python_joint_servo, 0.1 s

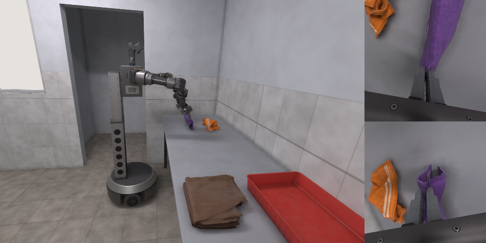R joints 84 22 -111 94 -58 -32 70, 603 -167 134, 44 -1 -90, -90 3 -44, 7. L joints 86 10 -115 86 -57 -27 73, 610 87 134, 44 -1 -90, -90 3 -44, 4. Torso joints 855. Base. Camera 91 -1797 638, 24 92 -30, 97 -24 4
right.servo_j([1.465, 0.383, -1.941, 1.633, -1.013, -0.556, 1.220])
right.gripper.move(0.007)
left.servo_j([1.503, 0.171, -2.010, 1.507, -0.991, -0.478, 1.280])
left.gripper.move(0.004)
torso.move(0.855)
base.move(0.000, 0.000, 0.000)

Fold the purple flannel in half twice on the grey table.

right.servo_j([1.457, 0.394, -1.965, 1.742, -1.034, -0.639, 1.313])
right.gripper.move(0.008)
left.servo_j([1.490, 0.186, -2.014, 1.617, -1.021, -0.566, 1.366])
left.gripper.move(0.002)
torso.move(0.854)
base.move(0.000, 0.000, -0.001)
